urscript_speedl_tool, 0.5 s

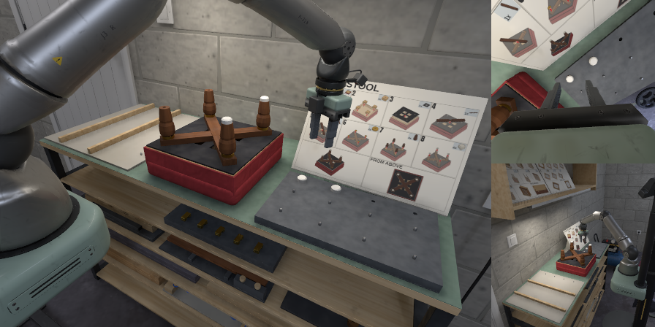R 202 305 656, 1 100 0, 45 0 -89, 48. Base. Camera 457, 1 51 86, 100 -2 0

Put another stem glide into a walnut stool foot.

speedl(in_tool([0.039, 0.122, 0.124, 0.01, -0.01, -0.11]), a=5)
rq_move(144)
set_base([0.000, 0.000, 0.000])
